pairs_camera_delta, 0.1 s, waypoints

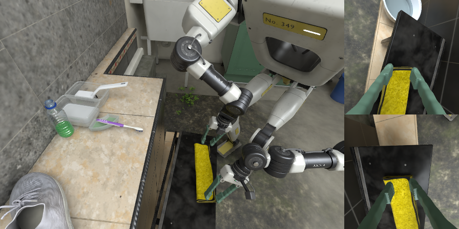R 189 142 929, -29 68 67, 96 24 16, 36. L 170 340 724, -47 77 43, -88 -38 -29, 41. Camera 1200, 3 -72 -70

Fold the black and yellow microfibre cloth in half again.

R: position x=-5 y=-28 z=-18 rotation rx=+0.3 ry=-0.9 rz=+1.5 | L: position x=+0 y=-6 z=-17 rotation rx=+3.8 ry=-1.6 rz=-5.3
